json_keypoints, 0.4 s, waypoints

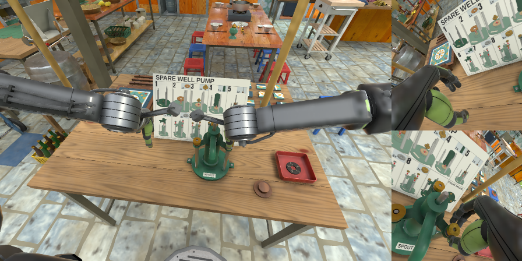R 458 -55 197, 1 0 -100, 98 -22 1, 19, tips 14 28 124, 24 62 125, 6 63 125, -10 43 56, -22 42 51. L 419 204 231, 2 0 -100, -93 -36 -1, 46, tips 15 -16 125, 24 -77 125, 7 -77 125, -10 -40 66, -21 -39 60. Base. Camera 101 12 633, 67 9 -74, 14 -99 0
{"right": {"points": [456.9, -55.0, 317.3, 438.7, -50.9, 197.1, 477.1, -59.6, 197.5], "thumb": [13.5, 27.8, 123.9], "index": [24.1, 62.0, 125.0], "middle": [6.4, 62.6, 124.9], "ring": [-10.4, 43.2, 56.1], "little": [-21.8, 41.6, 50.7]}, "left": {"points": [417.6, 204.5, 350.9, 388.7, 192.1, 230.5, 450.2, 215.7, 231.3], "thumb": [14.5, -16.3, 124.7], "index": [23.7, -77.5, 125.3], "middle": [6.6, -77.1, 125.3], "ring": [-9.8, -39.9, 65.9], "little": [-21.3, -38.8, 59.8]}, "base": [0.0, 0.0, 0.000]}

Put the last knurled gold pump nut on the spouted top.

{"right": {"points": [457.9, -53.8, 317.9, 450.8, -45.1, 197.9, 465.6, -63.5, 198.0], "thumb": [18.2, 54.9, 113.9], "index": [22.2, 48.8, 120.8], "middle": [5.6, 50.6, 119.9], "ring": [-10.8, 42.7, 55.6], "little": [-21.4, 41.6, 50.7]}, "left": {"points": [418.0, 205.2, 350.6, 389.0, 192.8, 230.2, 450.8, 216.4, 231.1], "thumb": [14.6, -16.4, 124.8], "index": [23.8, -77.5, 124.9], "middle": [6.7, -76.9, 125.3], "little": [-20.6, -38.8, 59.4]}, "base": [0.1, -0.1, 0.000]}
